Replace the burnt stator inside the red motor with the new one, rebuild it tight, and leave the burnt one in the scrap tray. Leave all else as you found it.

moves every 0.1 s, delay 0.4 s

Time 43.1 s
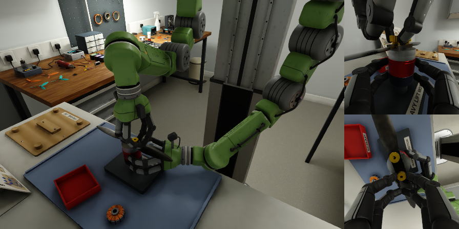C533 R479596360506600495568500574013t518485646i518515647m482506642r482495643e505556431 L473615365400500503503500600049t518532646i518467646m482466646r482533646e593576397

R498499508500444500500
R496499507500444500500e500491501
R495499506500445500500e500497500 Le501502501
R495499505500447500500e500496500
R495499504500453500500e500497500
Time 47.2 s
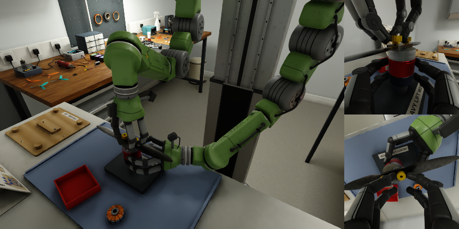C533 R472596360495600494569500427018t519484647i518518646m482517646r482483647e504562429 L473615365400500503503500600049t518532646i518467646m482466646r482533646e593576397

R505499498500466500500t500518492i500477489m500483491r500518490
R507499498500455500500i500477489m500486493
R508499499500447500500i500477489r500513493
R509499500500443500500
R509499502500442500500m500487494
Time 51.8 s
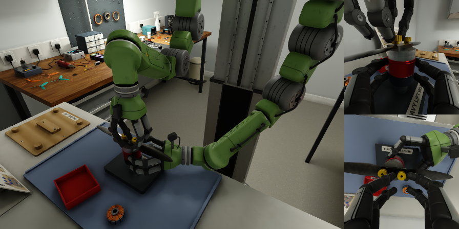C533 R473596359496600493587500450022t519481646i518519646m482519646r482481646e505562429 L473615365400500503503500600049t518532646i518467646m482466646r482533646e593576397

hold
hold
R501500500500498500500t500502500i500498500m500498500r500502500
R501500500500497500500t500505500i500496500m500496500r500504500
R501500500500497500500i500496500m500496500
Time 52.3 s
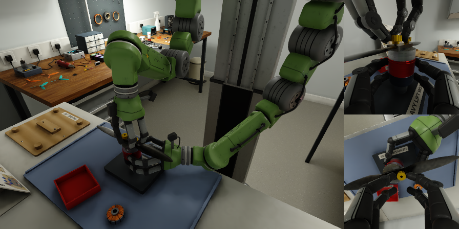C533 R473596360495600494568500426022t519481646i518519646m482519646r482481646e504562429 L473615365400500503503500600049t518532646i518467646m482466646r482533646e594577397

R501499501500497501500t499500500i500495500m500496500r500504500
R501499500500495501500t500501500i500499500m500499500r500500501
R502500500500491500500t500507497i500490496m500492497r500508497
R503500499500480500500t500513495i500482492m500484493r500516493
R505499498500467500500t500517493i500477489m500480490r500521490
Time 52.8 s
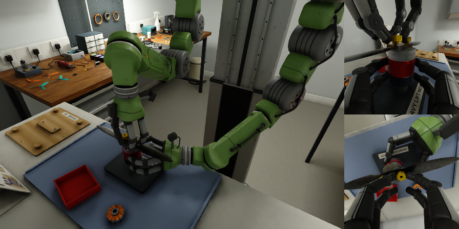C533 R473596360495600494570500429017t519484647i518517647m482516646r482484646e504562429 L473615365400500503503500600049t518532646i518467646m482466646r482533646e594577397

R507499498500454500500m500486493r500514493
R508499499500446500500t500516493i500477490m500487494r500513494
R509499501500444500500r500512494
R509499502500443500500
R508499504500442500500
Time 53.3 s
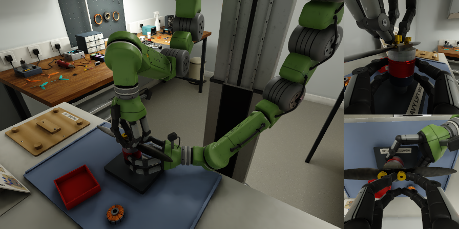C533 R474596359496600493588500453014t518485646i518515646m482506643r482494643e505561429 L473615365400500503503500600049t518532646i518467646m482466646r482533646e594577397

R508499505500443500500
R506499507500443500500
R505499508500443500500
R503499508500442500500
R502499509500442500500
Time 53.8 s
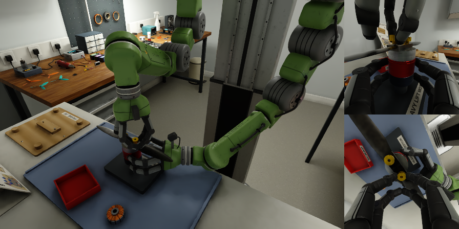C533 R478596359504600494585500552013t518486646i518515646m482506643r482495643e505556431 L473615365400500503503500600049t518532646i518467646m482466646r482533646e594577397

R500499509500442500500
R498499508500443500500e500489501
R497499508500443500500e500495500
R496499507500443500500e500499500
R495499505500446500500e500498500
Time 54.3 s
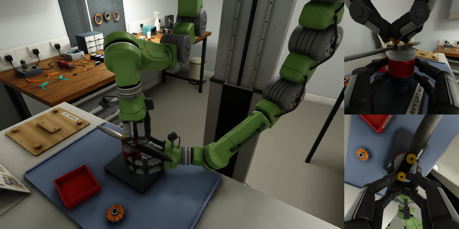C533 R480596363508600501495500600013t518485646i518515646m482506643r482495643e506549432 L473615365400500503503500600049t518532646i518467646m482466646r482533646e594577397

R495499504500452500500e500498500 Le500502501
R497499502500471500500
R499499501500489500500
hold
hold
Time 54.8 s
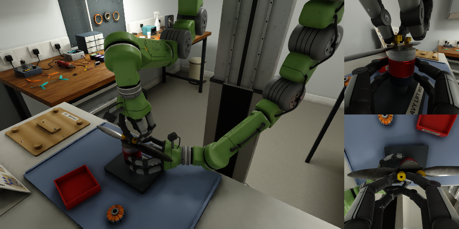C533 R478596367504600507411500546013t519485646i518515646m482506643r482495643e506546432 L473615365400500503503500600049t518532646i518467646m482466646r482533646e593576397

R501498501500502500500t500512495i501482493m500491496r500509496
R501498500500505500500t500504499i500494498m500497499r500503499
R502498500500513500500t500499500i500501500m500501500r500499500
R504498499500524501500t500499500i500501500m500501500r500499500
R506499498500539501500t500499500i500502500m500502500r500498500
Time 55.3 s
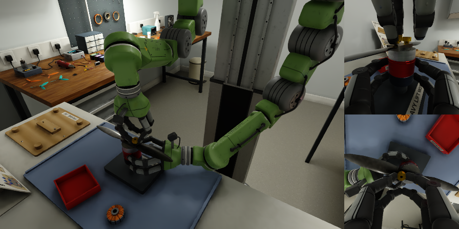C533 R477596367502600508402500520013t519485646i518515646m482506643r482495643e506545432 L473615365400500503503500600049t518532646i518467646m482466646r482533646e594577397

R507499497500550500500t500499500i500502500m500502500r500498500
R506499495499554500500t500498500i500502500m500502500r500498500
R505500494500555500500t500498499e499509499
R503500494500556500500m500504501r500495501e499506499 Le500499500
R502499493500556500500m500507502r500493502e499509499 Le499498500
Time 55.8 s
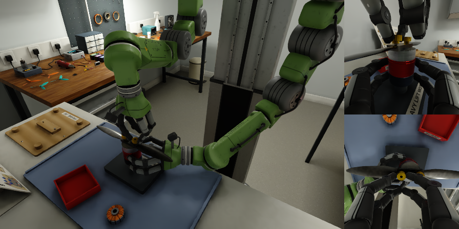C533 R478596366504600507416500554018t518483647i518517647m482508643r482493643e506547432 L473615365400500503503500600049t518532646i518467646m482466646r482533646e594577397

R500499493500556500500m500507502r500492502
R499500493500556500500m500506502r500494502
R497500494500556500500t500500501e499509499
R496499495500555500500m500503501r500498501
R495499496500555500500
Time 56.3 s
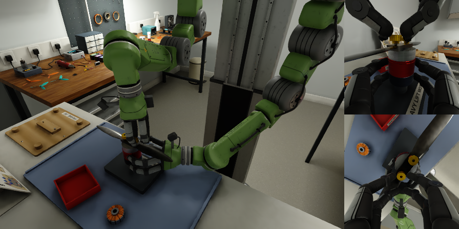C533 R480595363508600500503500600022t518481646i518519647m482512644r482488644e505553431 L473615365400500503503500600049t518532646i518467646m482466646r482533646e593576397

R494499497500556500500
R494500499500556500500r500499500
R494500500500556500500e500505498
R493499502500556500500e500501498 Le500502501
R494499504500554500500e500499500
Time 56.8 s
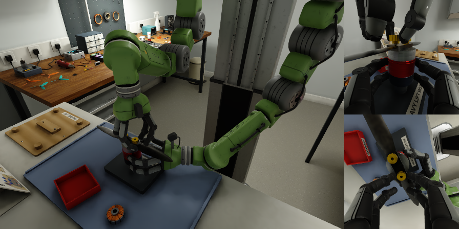C533 R478596359504600493587500549022t518481647i518519647m482518646r482482646e505559430 L473615365400500503503500600049t518532646i518467646m482466646r482533646e593576397

R496500504500544500500
R497501503500532500500
R499501502500517500500e500499498
Le500501501
hold
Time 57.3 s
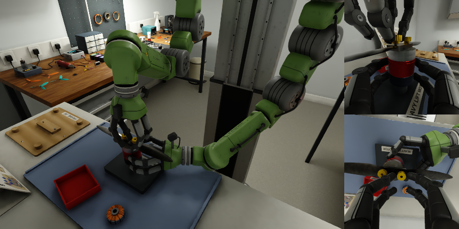C533 R474596359496600493586500450022t518481647i518519647m482519646r482481646e505562429 L473615365400500503503500600049t518532646i518467646m482466646r482533646e594576397

hold
hold
hold
Rt500506499i500494499m500496500r500504500
R500500500500498501500
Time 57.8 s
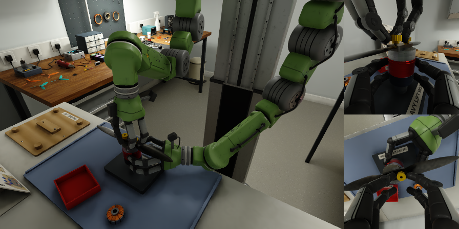C533 R473596360495600494568499427022t518481647i518519647m482519646r482481646e505562429 L473615365400500503503500600049t519532646i518467646m482466646r482533646e594577397

R500500500500497501500t500506500i500494500m500496500r500504500
R501499500500497500500t500499500i500500499m500496500r500505500
R502499500500495500500t500505498i500491497m500493498r500507498
R502500500500491500500t500512495i500483493m500486494r500514494
R503500499500479500500t500517492i500476489m500480490r500519490
R505499498500466500500m500485492
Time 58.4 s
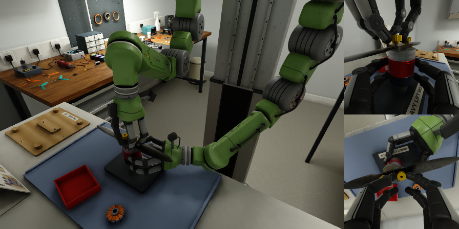C533 R472596360494600494570500429016t519484647i518517647m482515646r482485646e505562429 L473615365400500503503500600049t519532646i518467646m482466646r482533646e594576397

R507499498500455500500t500517493i500476490m500487494r500513494
R508499499500447500500i500476489
R509499501500443500500
R509499502500443500500
R508499504500443500500
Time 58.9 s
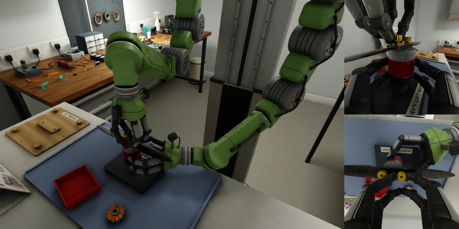C533 R474596359497600493592500461013t519486646i518515646m482505643r482494643e505561430 L473615365400500503503500600049t519532646i518467646m482466646r482533646e594576397

R507499505500442500500e501484503 Le500500500
R506499507500442500500
R505499508500443500500
R503499508500443500500
R502499509499443500500
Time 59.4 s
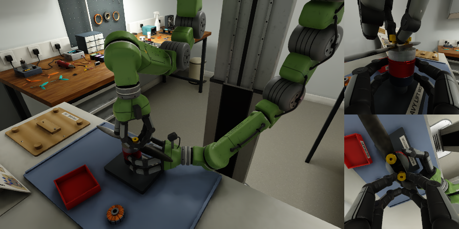C533 R478596359504600494585500552013t519486646i518515646m482505643r482494643e505556431 L473615365400500503503500600049t518532646i518467646m482466646r482533646e594576397

R500499509499443500500
R498499509500442500500e500494499
R497499508500442500500e499499498
R495499506500443500500e500499499
R494499505500446500500e500498499
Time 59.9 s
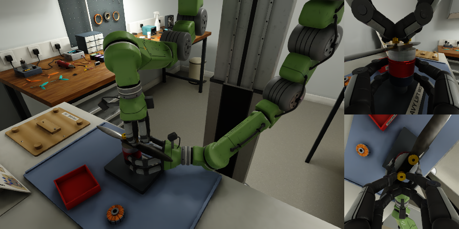C533 R480596363508600501485500599013t519486647i518515646m482505643r482494643e506548432 L473615365400500503503500600049t518532646i518467646m482466646r482533646e594576397

R495499504500452501500e500497500
R497499502500471501500
R499499501500489500500
hold
hold
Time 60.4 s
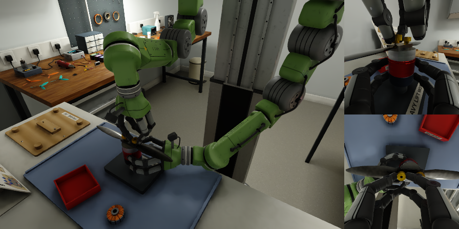C533 R477596367503600507407500538013t519485647i518515646m482505643r482494643e506546432 L473615365400500503503500600049t518532646i518467646m482466646r482533646e594576397

R501498500500502500500t500513494i500482492m500490495r500510495
R501498500500505500500t500504498i500494498m500497498r500503498
R502498500500513500500t500499500i500501500m500501500r500499500
R504498499500524501500t500499500i500501500m500501500r500499500
R506499498500539501500t500499500i500502500m500502500r500498500
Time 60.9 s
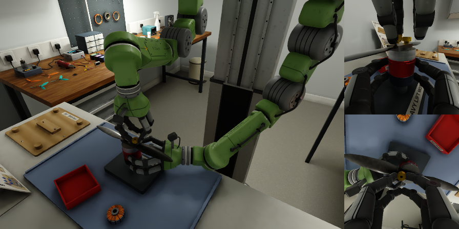C533 R477596367502600508402500521013t519485647i518515646m482505643r482494643e506545432 L473615365400500503503500600049t518532646i518467646m482466646r482533646e593576397

R507499497500550500500t500499500i500502500m500502500r500498500
R506499495499554500500t500497500i500503500m500503500r500497500
R505500494500555500500e499511499
R503500494500556500500t500499500i500501500m500506502r500494502e499509498
R502499493500556500500m500507503r500493503e499509498 Le501503501
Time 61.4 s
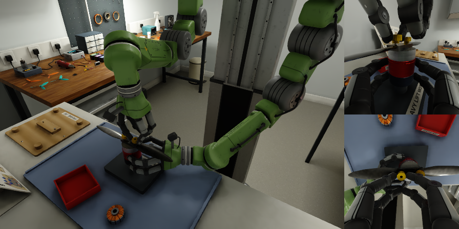C533 R478596366505600507422500562019t519483647i518517647m482508643r482492643e506547432 L473615365400500503503500600049t518532646i518467646m482466646r482533646e593576397

R501499493500556500500m500507503r500493503e499510498 Le500500500
R499499493500556500500m500505502
R497500494500556500500r500497501
R495500495500555500500m500502500r500498500
R495499496500555500500e499509498 Le500499500
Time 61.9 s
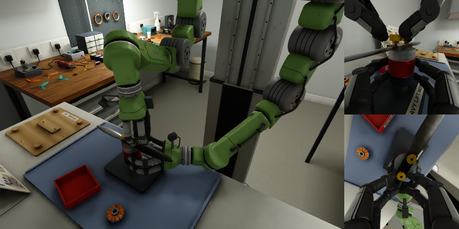C533 R480595362508600499513500599023t519481647i518520647m482515645r482485645e505553431 L473615365400500503503500600049t518532646i518467646m482466646r482533646e594577397

R494499497500556500500e500505498 Le499498500
R494499499500556500500
R493499500500556500500
R493500502500556500500e500503499
R494500503500553500500e500499500
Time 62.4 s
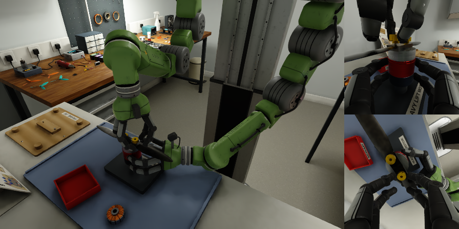C533 R477595359503600493592500539023t519481647i518520647m482519646r482481646e505559430 L473615365400500503503500600049t518532646i518467646m482466646r482533646e594577397

R496500504500544500500e500499500
R498501504500532500500
R499501502500517500500
R500500501500506500500
hold
